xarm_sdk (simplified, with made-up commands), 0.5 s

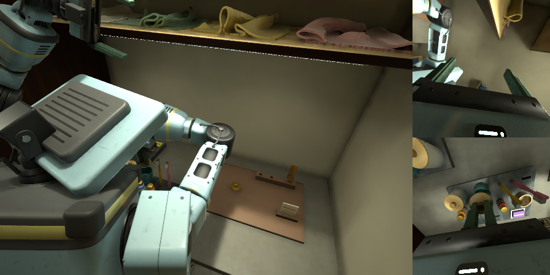R 472 -83 147, 0 0 -100, -36 -93 0, 14. L 355 -130 647, -22 -92 -32, -5 -31 95, 110. Base. Camera -203 -317 734, 82 -2 -57, 0 -100 3
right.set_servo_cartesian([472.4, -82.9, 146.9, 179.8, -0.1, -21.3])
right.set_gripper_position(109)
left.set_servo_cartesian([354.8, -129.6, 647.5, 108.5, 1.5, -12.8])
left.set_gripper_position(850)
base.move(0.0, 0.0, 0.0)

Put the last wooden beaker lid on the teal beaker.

right.set_servo_cartesian([472.5, -83.9, 125.3, 180.1, -0.1, -21.3])
right.set_gripper_position(67)
left.set_servo_cartesian([355.2, -129.3, 647.2, 108.4, 1.6, -12.8])
base.move(-0.1, 0.2, 0.0)
